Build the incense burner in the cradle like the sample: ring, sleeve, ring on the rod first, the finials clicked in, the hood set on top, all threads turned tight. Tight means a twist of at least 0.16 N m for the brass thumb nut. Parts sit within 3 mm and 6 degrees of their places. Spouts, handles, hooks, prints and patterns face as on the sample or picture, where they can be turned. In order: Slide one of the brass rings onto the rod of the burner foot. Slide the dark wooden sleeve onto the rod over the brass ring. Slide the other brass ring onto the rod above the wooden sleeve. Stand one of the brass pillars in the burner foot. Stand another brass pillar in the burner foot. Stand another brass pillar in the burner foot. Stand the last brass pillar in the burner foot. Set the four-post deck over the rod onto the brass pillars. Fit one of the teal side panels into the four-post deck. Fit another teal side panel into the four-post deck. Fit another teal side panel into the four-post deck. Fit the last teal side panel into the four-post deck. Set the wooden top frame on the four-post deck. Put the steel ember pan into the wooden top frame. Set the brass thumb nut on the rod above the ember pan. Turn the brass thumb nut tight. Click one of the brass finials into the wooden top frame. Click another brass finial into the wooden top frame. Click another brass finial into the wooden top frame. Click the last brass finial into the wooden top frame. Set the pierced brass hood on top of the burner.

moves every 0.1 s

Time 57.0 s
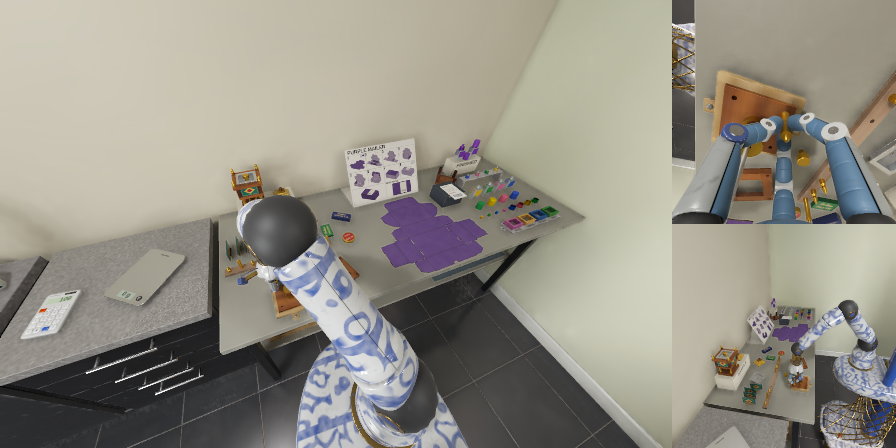C545 R448676351498600504480496598007t500490646i511506646m490506646e482556300

R500506500
R500505500
R500503500
R500500500
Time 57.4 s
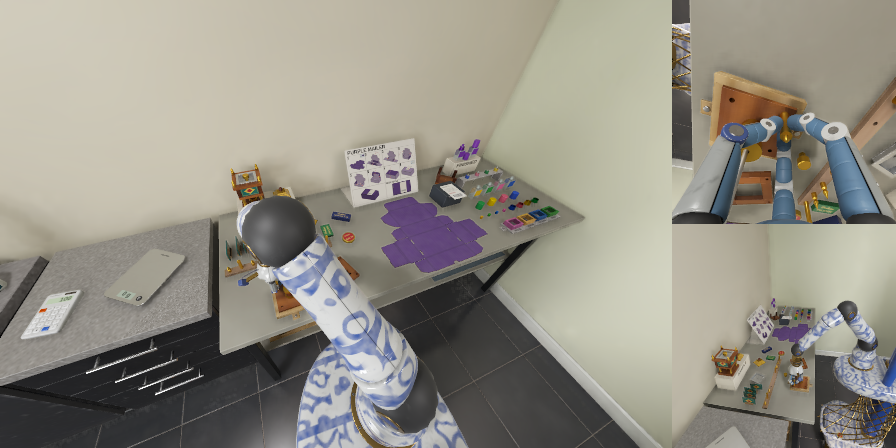C545 R448677351498600504480496598007t500490646i511506646m490506646e481557301

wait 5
Rt500508496i490494494m510494494
R500501500t500502499i497499499m503498499
Rt500499500i501500500m499500500
Rt500499500i501501500m499501500
Rt500498500i502501500m498501500
Rt500498500i502501500
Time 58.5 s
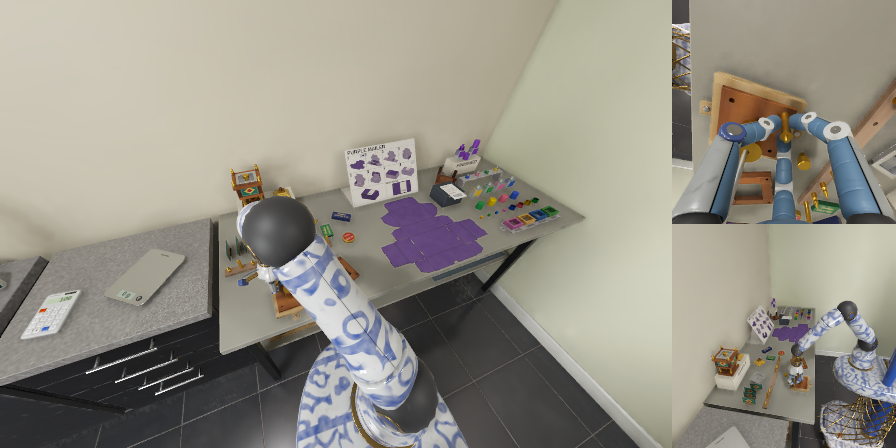C545 R448677351498600504480496598012t500488646i513508646m487507647e481557300

R500499500t500493500i505503500m495503500
R500489500i504502500m496502500
R500479500t500497500i501501500m498501500
R501474501t500496500i502501500m497502500
